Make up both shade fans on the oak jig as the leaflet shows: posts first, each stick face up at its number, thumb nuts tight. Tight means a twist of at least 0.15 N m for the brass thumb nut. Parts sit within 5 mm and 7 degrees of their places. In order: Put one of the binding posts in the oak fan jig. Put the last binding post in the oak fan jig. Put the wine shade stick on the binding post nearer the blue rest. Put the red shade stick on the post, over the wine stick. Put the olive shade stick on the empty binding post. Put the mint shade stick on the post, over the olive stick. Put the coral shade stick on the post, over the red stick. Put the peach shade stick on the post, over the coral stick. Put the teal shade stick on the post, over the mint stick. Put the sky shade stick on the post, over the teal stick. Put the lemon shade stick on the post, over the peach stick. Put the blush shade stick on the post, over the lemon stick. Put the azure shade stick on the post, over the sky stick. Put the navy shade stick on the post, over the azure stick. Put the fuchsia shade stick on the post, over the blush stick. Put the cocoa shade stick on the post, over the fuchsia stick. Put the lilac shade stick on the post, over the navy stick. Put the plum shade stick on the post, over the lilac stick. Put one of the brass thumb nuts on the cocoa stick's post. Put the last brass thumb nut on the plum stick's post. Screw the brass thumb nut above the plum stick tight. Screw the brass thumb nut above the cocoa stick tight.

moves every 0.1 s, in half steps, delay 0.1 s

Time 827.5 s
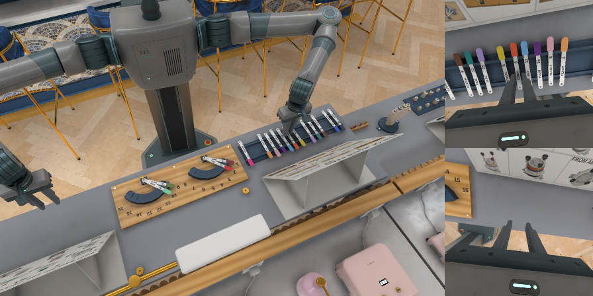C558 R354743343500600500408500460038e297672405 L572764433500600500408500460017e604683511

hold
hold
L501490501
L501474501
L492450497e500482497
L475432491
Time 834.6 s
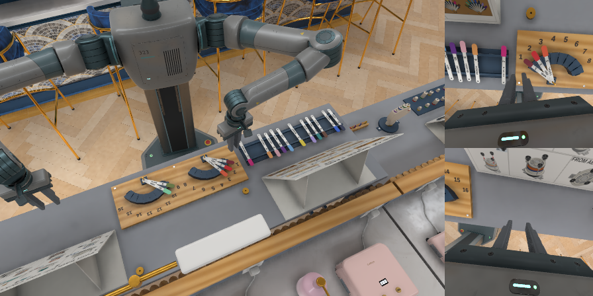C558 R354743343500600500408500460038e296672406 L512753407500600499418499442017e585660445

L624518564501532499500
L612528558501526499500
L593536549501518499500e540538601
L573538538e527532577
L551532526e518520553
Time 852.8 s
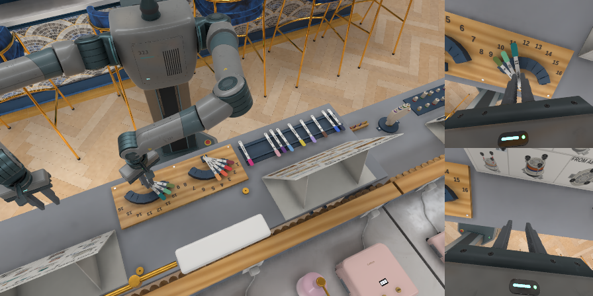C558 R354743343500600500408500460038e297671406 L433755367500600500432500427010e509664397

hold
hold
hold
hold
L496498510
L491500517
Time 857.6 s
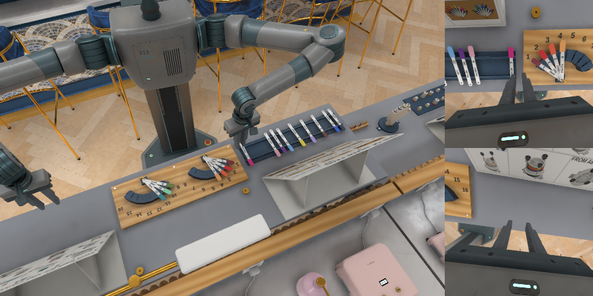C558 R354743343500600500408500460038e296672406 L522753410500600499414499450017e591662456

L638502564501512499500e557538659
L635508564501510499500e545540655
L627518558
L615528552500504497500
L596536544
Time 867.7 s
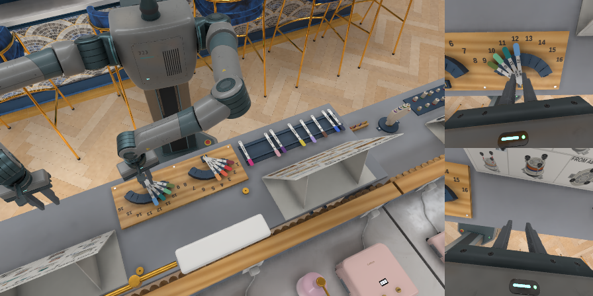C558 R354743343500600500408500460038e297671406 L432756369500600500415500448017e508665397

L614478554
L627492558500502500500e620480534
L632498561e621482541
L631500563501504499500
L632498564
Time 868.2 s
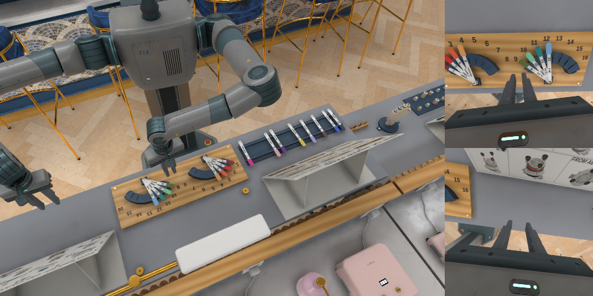C558 R354743343500600500408500460038e297671406 L455753380499600499414499449017e530659403

L634498563501504499500
L634498563
L634500563501504499500e619498577
L632500564e615498584
L632500564501504499500e612500592
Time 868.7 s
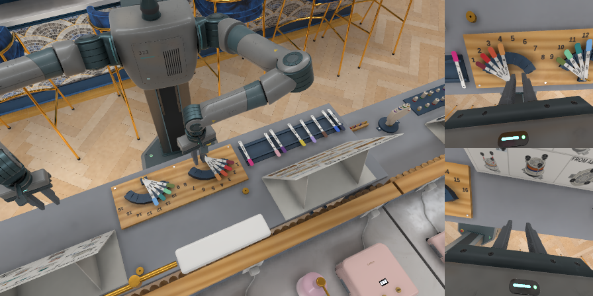C558 R354743343500600500408500460038e296672406 L482752392500600499413499451017e556658417

L631498563e612506600
L632498564501504499500e609510609
L632498564e603512617
L634498563e599516627
L634500563501502499500e592522634
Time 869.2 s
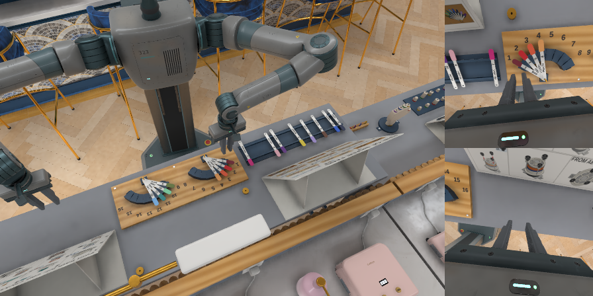C558 R354743343500600500408500460038e296671406 L505752403500600499412499453017e579659438

L631500563501504499500e586528640
L631498563e577532645
L631498563e567536649
L632500564501502499500e555538651
L632500561e545538652
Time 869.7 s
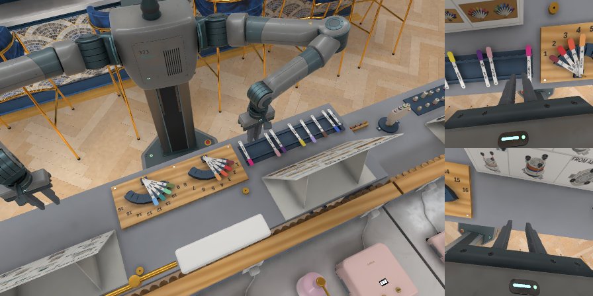C558 R354743343500600500408500460038e296671406 L535752417500600500411499455017e597665468

L632500561500504500500
L632504561
L629508561
L619518557
L608528551
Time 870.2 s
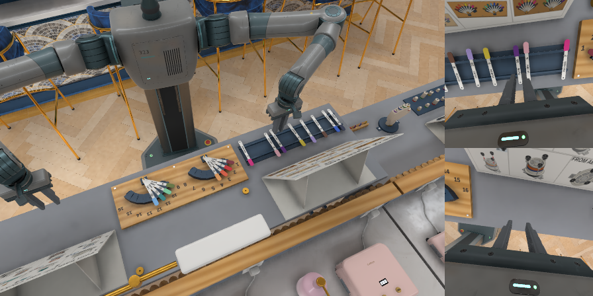C558 R354743343500600500408500460038e296672406 L561753429498600499410498457017e604675500

L589536542
L572536533501500496500
L551530523
L535524516
L518514510
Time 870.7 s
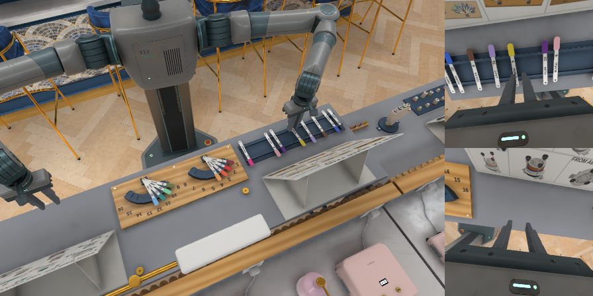C558 R354743343500600500408500460038e297672405 L577760436499600500410500457017e603683517

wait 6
L499498501
hold
hold
L499504501
L499508501
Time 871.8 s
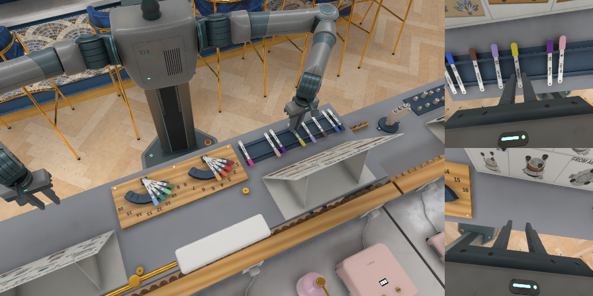C558 R354743343500600500408500460038e297672405 L579762437500600500410500457017e603684518

L499510501
L499510501
L499508501
L499508501
hold
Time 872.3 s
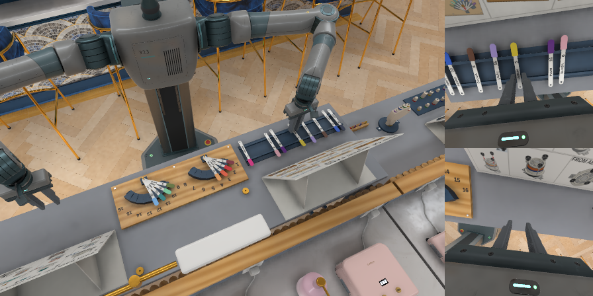C558 R354743343500600500408500460038e297672405 L579763437500600500410500457017e603684518

hold
hold
L499500501500502500483
hold
hold
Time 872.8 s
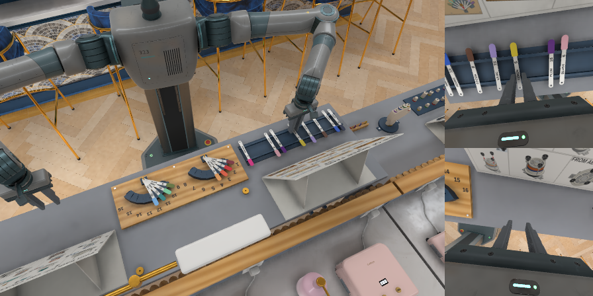C558 R354743343500600500408500460038e297672405 L579764437500600500410500457010e603684517

hold
L500496503
L500482503
L497462500
L483440494
L462428484
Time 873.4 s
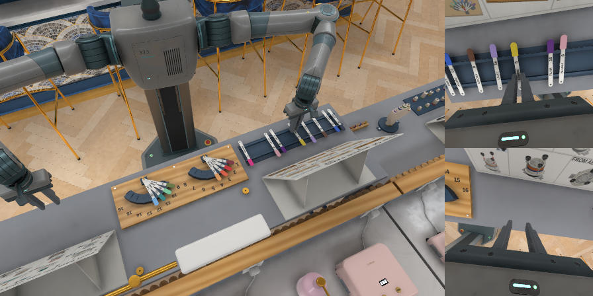C558 R354743343500600500408500460038e297672405 L579762437500600500409500457010e603684518

L430442468
L400464452500504500500
L381486443500506500500
L372494437499508501500e493448361
L369498437499508501500e485448353
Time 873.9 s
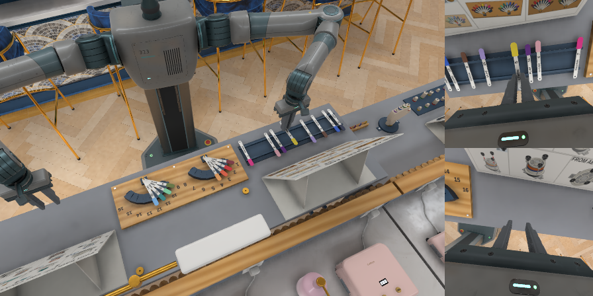C558 R354743343500600500408500460038e297671405 L565753430501600500409501459010e604678504

L369498437500508503500e477448350
L368498439500508503500
L369500440500510503500
L371500439499510501500
L369500437499510501500e434472346
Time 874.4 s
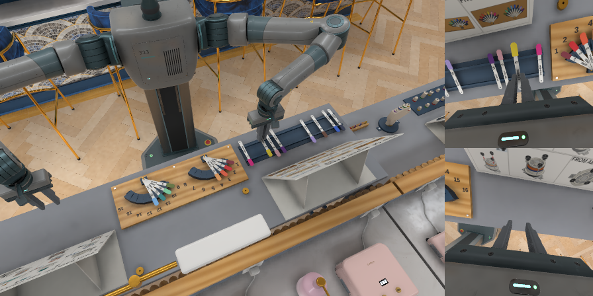C558 R354743343500600500408500460038e297672406 L539752416501600501407501464010e599668473

L369498437499510501500e424474350
L369498437499508501500e417476357
L371498439499508501500e413484367
L372500440499508501500e406488374
L381502443e404492387
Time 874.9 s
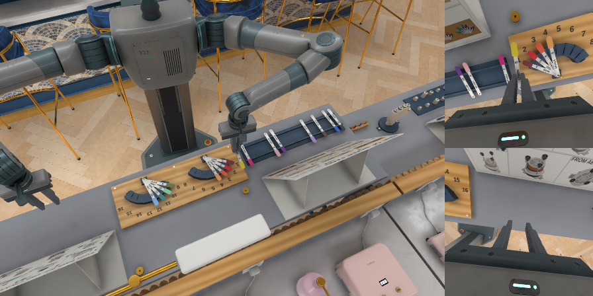C558 R354743343500600500408500460038e297672406 L512752403501600500405501470010e583663443

L392504449499506501500
L407508456
L425510466
L445510475
L463508483
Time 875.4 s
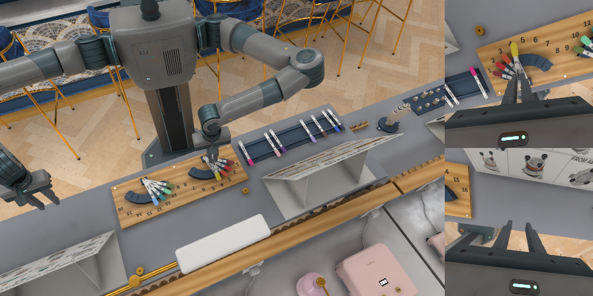C558 R354743343500600500408500460038e296672406 L491754392501600500404501474010e566662423

L480506491
L492502497
hold
hold
hold
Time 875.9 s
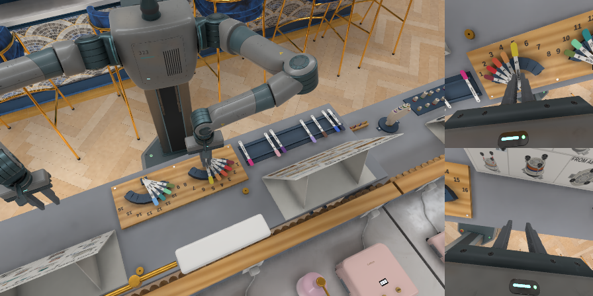C558 R354743343500600500408500460038e296672406 L486755390500600500404500474010e562663419

hold
hold
L504498504
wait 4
L501500510
L498500518
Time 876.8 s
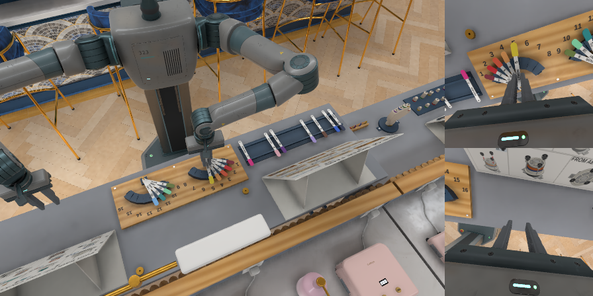C558 R354743343500600500408500460038e296672406 L486755390500600500404500474010e562663420

L498502521
L500502520
L500504514
L501506507
L501508504
